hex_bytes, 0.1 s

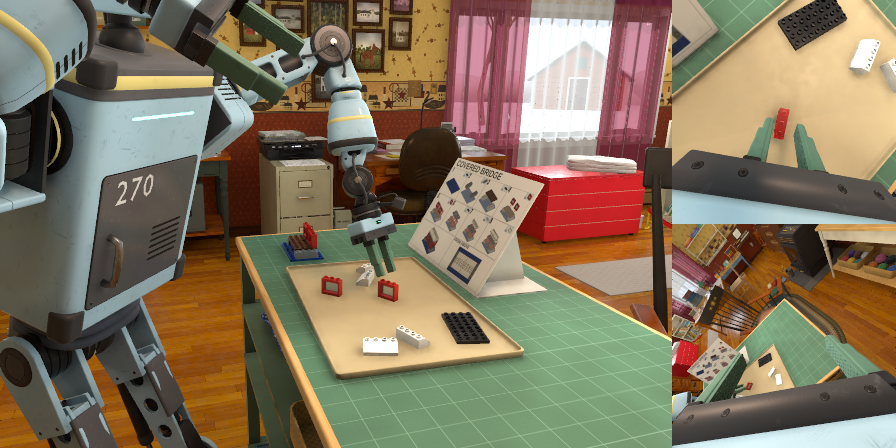R -55 -10 589, 83 54 15, -9 39 -92, 110. L 114 426 1183, 31 91 -28, -67 0 -74, 30. Base. Camera 501, 0 26 97, 100 0 0

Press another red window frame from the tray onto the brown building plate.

8008008008008008000007E77F4857800800800BA3800800800
